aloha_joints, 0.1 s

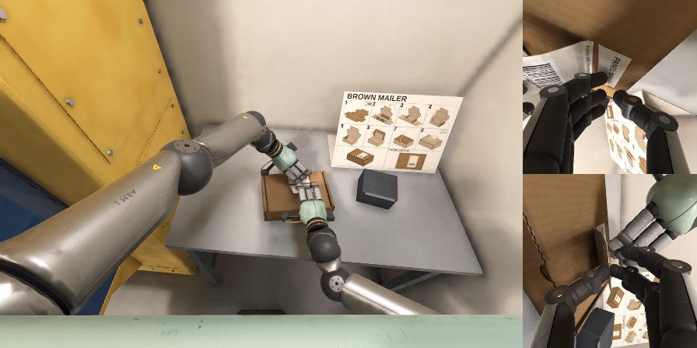R joints 1 33 -59 108 49 -30 20, 526 -145 975, 92 5 -38, 38 3 92, 0, tips 0 -8 143, 23 22 146, 0 5 145, -23 21 146. L joints 68 -12 -107 19 -41 40 -29, 624 -149 952, -8 -68 -73, 94 19 -27, 7, tips 0 13 145, 23 -12 146, 0 -12 147, -23 -12 147. Torso joints 926. Base. Head 0 54. Camera 127 -1 1643, 58 0 -81, 0 -100 0
[1.188, -0.201, -1.861, 0.332, -0.715, 0.701, -0.502, 0.06, 0.000, 0.013, 0.145, 0.023, -0.012, 0.146, 0.000, -0.012, 0.147, -0.023, -0.012, 0.147, 0.012, 0.581, -1.032, 1.889, 0.861, -0.524, 0.347, 0.00, 0.000, -0.008, 0.143, 0.023, 0.022, 0.146, 0.000, 0.005, 0.145, -0.023, 0.021, 0.146, 0.926, 0.000, 0.000, 0.000, -0.002, 0.949]

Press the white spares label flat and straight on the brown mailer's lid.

[1.180, -0.214, -1.894, 0.308, -0.687, 0.724, -0.481, 0.06, 0.000, 0.014, 0.145, 0.023, -0.012, 0.146, 0.000, -0.012, 0.146, -0.023, -0.012, 0.147, 0.013, 0.581, -1.032, 1.889, 0.860, -0.526, 0.348, 0.00, 0.000, -0.009, 0.143, 0.023, 0.021, 0.146, 0.000, 0.007, 0.145, -0.023, 0.021, 0.146, 0.926, 0.000, 0.000, 0.000, -0.004, 0.950]
